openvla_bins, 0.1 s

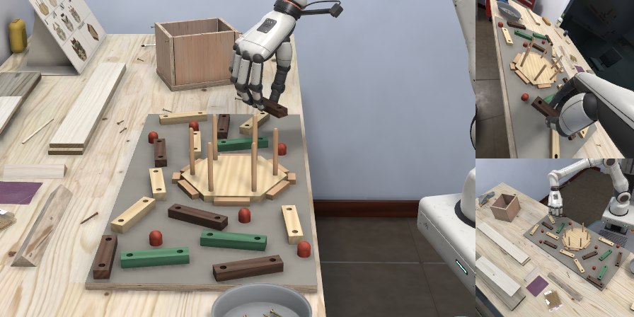R 66 -134 1799, 0 90 43, -75 28 -60, 21, tips 22 45 176, 29 88 178, 5 86 177, -18 83 172, -40 86 155. Base. Camera 736, -1 -91 -42

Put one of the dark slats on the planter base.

124 128 119 128 115 121 11 128 127 128 128 129 128 129 129 129 128 128 128 128 128 128 128 128 128
